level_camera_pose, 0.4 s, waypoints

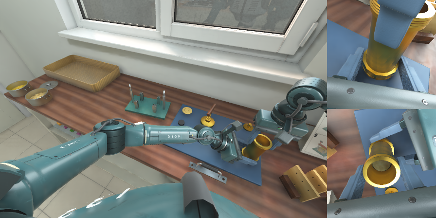R 328 406 249, -1 100 0, -93 -1 38, 55. L 323 485 251, 90 42 -12, -13 -1 -99, 60. Base. Camera 514, 0 70 71, 100 0 0
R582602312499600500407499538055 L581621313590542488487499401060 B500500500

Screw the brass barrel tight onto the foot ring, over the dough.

R582602313499600500409499541067 L581621313590542490489500401051
